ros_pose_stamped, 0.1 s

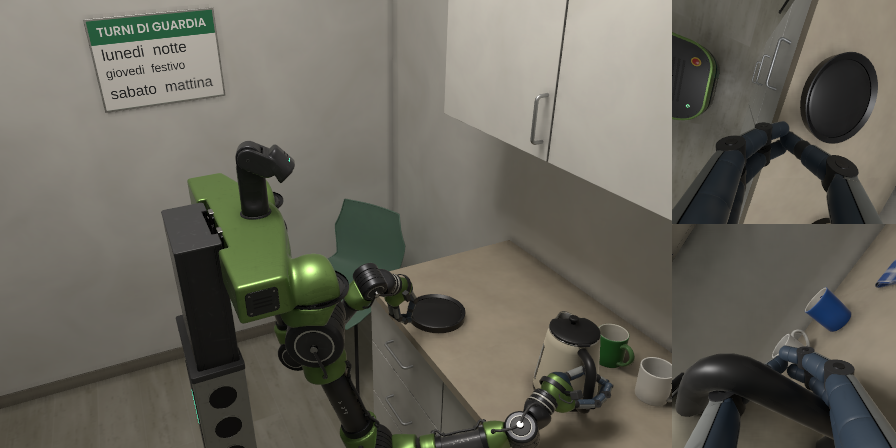R 719 -397 1027, 98 -18 -3, -15 -67 -73, 0, tips 0 -5 144, 12 4 145, -12 10 146. L 456 80 990, 32 13 -94, 91 23 34, 0, tips 0 5 144, 12 -3 146, -12 -3 146. Camera -196 -1128 2007, 31 83 -46, 93 -37 -5
right_pose: {position: {x: 0.7188, y: -0.3970, z: 1.0269}, orientation: {x: -0.631, y: 0.344, z: -0.661, w: 0.217}}
right_gripper: {position: 0.0000}
right_thumb: {thumb_x: 0.0000, thumb_y: -0.0046, thumb_z: 0.1437}
right_index: {index_x: 0.0115, index_y: 0.0037, index_z: 0.1449}
right_middle: {middle_x: -0.0115, middle_y: 0.0100, middle_z: 0.1458}
left_pose: {position: {x: 0.4561, y: 0.0801, z: 0.9897}, orientation: {x: 0.602, y: 0.779, z: 0.149, w: 0.089}}
left_gripper: {position: 0.0000}
left_thumb: {thumb_x: 0.0000, thumb_y: 0.0048, thumb_z: 0.1444}
left_index: {index_x: 0.0115, index_y: -0.0032, index_z: 0.1460}
left_middle: {middle_x: -0.0115, middle_y: -0.0032, middle_z: 0.1460}

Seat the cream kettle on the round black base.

right_pose: {position: {x: 0.7184, y: -0.3966, z: 1.0279}, orientation: {x: -0.629, y: 0.349, z: -0.658, w: 0.222}}
right_gripper: {position: 0.0005}
right_thumb: {thumb_x: 0.0000, thumb_y: 0.0134, thumb_z: 0.1327}
right_index: {index_x: 0.0115, index_y: -0.0103, index_z: 0.1373}
right_middle: {middle_x: -0.0115, middle_y: -0.0101, middle_z: 0.1371}
left_pose: {position: {x: 0.4557, y: 0.0803, z: 0.9899}, orientation: {x: 0.602, y: 0.779, z: 0.149, w: 0.090}}
left_gripper: {position: 0.0002}
left_thumb: {thumb_x: 0.0000, thumb_y: 0.0043, thumb_z: 0.1440}
left_index: {index_x: 0.0115, index_y: -0.0014, index_z: 0.1451}
left_middle: {middle_x: -0.0115, middle_y: -0.0014, middle_z: 0.1451}
